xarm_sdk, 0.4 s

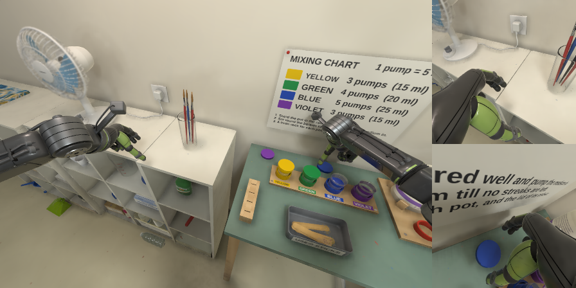R 572 -460 56, 1 1 -100, 29 -96 -1, 86, tips 15 -4 124, 24 97 126, 6 97 125, -10 40 66, -21 39 60. L 500 245 194, 23 -40 -89, -86 -51 0, 80, tips 15 1 124, 24 -94 125, 6 -94 125, -10 -40 66, -21 -39 60. Base. Head 0 43. Camera 106 0 577, 73 0 -68, 0 -100 0
right.set_servo_cartesian([572.3, -460.1, 56.3, -179.4, -0.8, 16.6])
right.set_gripper_position(761)
right.move_thumb(15.0, -3.6, 124.2)
right.move_index(23.8, 97.4, 125.6)
right.move_middle(6.2, 97.2, 125.3)
right.move_ring(-10.0, 40.2, 65.7)
right.move_little(-21.5, 39.4, 59.7)
left.set_servo_cartesian([499.7, 245.5, 194.2, 179.9, -27.7, -59.4])
left.set_gripper_position(704)
left.move_thumb(15.0, 0.5, 124.4)
left.move_index(24.2, -93.9, 125.1)
left.move_middle(6.4, -94.2, 125.5)
left.move_ring(-10.0, -40.2, 66.0)
left.move_little(-21.3, -38.9, 59.6)
base.move(0.0, 0.0, 0.0)
head.move(0.1, 43.0)

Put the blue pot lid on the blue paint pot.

right.set_servo_cartesian([575.3, -457.1, 31.0, -179.6, -0.7, 16.6])
right.set_gripper_position(644)
right.move_thumb(15.1, 4.4, 124.3)
right.move_index(23.8, 91.1, 125.7)
right.move_middle(6.2, 89.7, 125.3)
right.move_ring(-10.0, 40.2, 65.5)
right.move_little(-21.1, 39.5, 59.4)
left.set_servo_cartesian([499.5, 245.4, 194.3, 179.9, -27.7, -59.4])
left.set_gripper_position(706)
left.move_thumb(15.1, 1.0, 124.3)
left.move_index(24.2, -94.0, 125.1)
left.move_middle(6.4, -94.3, 125.5)
left.move_ring(-10.0, -40.3, 65.8)
left.move_little(-20.9, -38.9, 59.1)
base.move(-0.2, 0.0, 0.0)
